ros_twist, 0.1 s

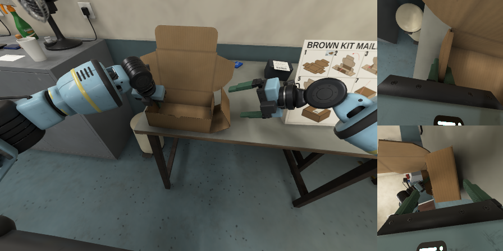R 623 -108 919, 37 79 -50, -1 -53 -85, 108. L 683 210 832, 44 -1 -90, -3 -100 0, 9. Base. Head 8 47. Camera 221 10 1213, 68 9 -73, 13 -99 0

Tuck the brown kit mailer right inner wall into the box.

right_twist: {linear: {x: 0.000, y: 0.008, z: -0.019}, angular: {x: -0.02, y: 0.03, z: -0.01}}
right_gripper: {position: 0.108}
left_twist: {linear: {x: 0.000, y: 0.000, z: 0.000}, angular: {x: 0.00, y: 0.00, z: 0.00}}
left_gripper: {position: 0.000}
cmd_vel: {linear: {x: 0.000, y: 0.000}, angular: {z: 0.00}}
head: {pan: 0.00, tilt: 0.00}
